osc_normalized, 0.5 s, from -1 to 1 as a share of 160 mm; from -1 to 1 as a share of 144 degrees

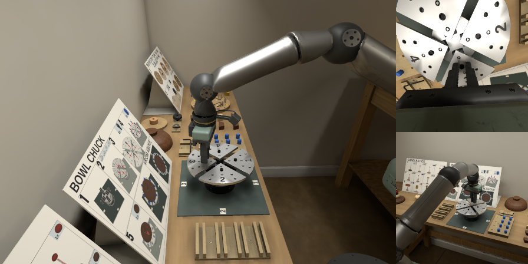R 702 -83 108, 0 0 -100, 24 97 0, 14. Base. Camera 715 541 556, 1 -87 -50, -100 0 -2

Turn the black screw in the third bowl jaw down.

[-0.001, 0.001, -0.002, 0.003, 0.000, 0.061, 1.00, 0.000, 0.000, 0.000]
